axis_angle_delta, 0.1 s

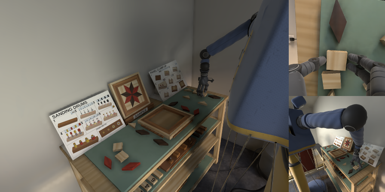R 438 -675 30, 0 0 -100, 20 98 0, 61, tips 0 -43 169, 15 41 170, -15 40 170. Camera 132 752 773, 49 -74 -46, -86 -51 -10

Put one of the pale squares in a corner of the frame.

position: 0.0 0.0 -0.5; rotation: -0.25 -0.97 0.05 0.1; gripper: 5.2; thumb: 0.0 0.4 -0.8; index: 0.0 -0.5 -0.7; middle: 0.0 -0.4 -0.7
